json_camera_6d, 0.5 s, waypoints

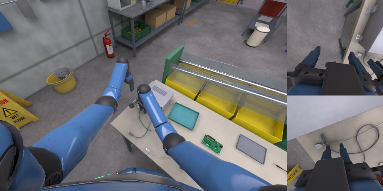R 1 103 867, 0 59 80, 68 59 -44, 30. L -126 -70 926, 0 60 80, 78 50 -37, 94. Base. Camera 1606, 0 -60 -80
{"right": {"position": [0.001, 0.103, 0.867], "rotation": [0.737, -0.543, 0.403, 0.676, 0.593, -0.437], "gripper": 0.030}, "left": {"position": [-0.126, -0.070, 0.926], "rotation": [0.627, -0.625, 0.465, 0.779, 0.502, -0.375], "gripper": 0.094}, "base": [0.000, 0.000, 0.000]}

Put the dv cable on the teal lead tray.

{"right": {"position": [0.023, 0.201, 0.787], "rotation": [0.960, -0.223, 0.167, 0.279, 0.769, -0.575], "gripper": 0.052}, "left": {"position": [-0.126, -0.070, 0.925], "rotation": [0.627, -0.625, 0.465, 0.779, 0.503, -0.374], "gripper": 0.094}, "base": [0.000, 0.000, 0.001]}
